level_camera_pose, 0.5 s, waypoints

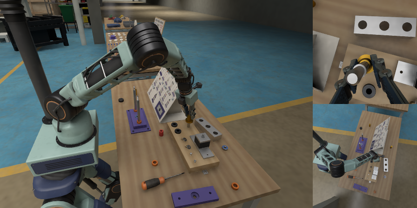R 189 568 801, 25 94 24, 70 0 -71, 27. Base. Camera 699, 0 53 85, 100 0 0
R547642450525594524570500429027 B500500500

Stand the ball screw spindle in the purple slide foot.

R540626453525594525570500429015
